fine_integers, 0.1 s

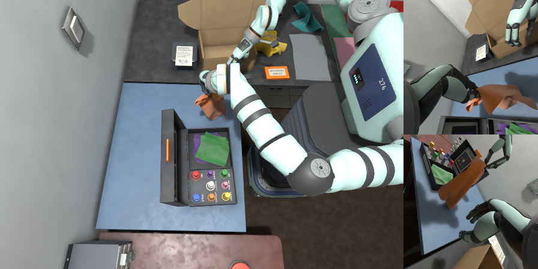R 443 -215 161, 8 5 -100, 82 57 9, 29, tips 13 19 104, 18 60 105, 3 60 105. L 565 -49 240, 0 0 -100, -57 82 0, 0, tips 11 -31 104, 18 -40 105, 4 -33 103. Base. Camera 601 379 870, -2 -39 -92, -100 1 2
44327,-21498,16061,14356,27419,1203,2878,1292,1859,10398,1804,5983,10503,345,6010,10503,56468,-4867,23967,9331,-29985,-73,0,1125,-3094,10446,1801,-4022,10490,398,-3348,10272,0,0,0

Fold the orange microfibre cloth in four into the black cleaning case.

44337,-21486,16072,14353,27421,1210,2872,1236,1782,10419,1805,5980,10505,377,6057,10467,56403,-6529,24897,9598,-29920,-46,41,1528,-5562,9324,1554,-2429,9679,419,-2996,10109,-8,-1,0
